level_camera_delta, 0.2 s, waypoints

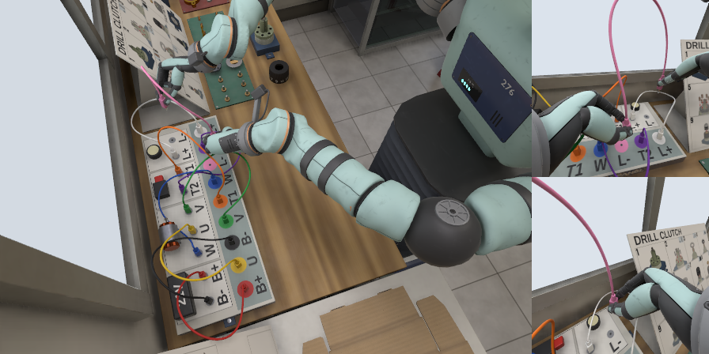R -243 569 487, -42 71 -56, -80 0 60, 0, tips 13 31 105, 14 49 106, 5 37 53. L -130 599 403, -33 71 63, 88 -1 47, 1, tips 13 -30 104, 15 -49 106, 5 -38 53. Base. Camera 746, -3 89 45, 100 3 0

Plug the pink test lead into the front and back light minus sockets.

R487540494500500500499t503516494i502484494m500500500 L481520495500500501499t501486495i501515494m500500501 B500500500
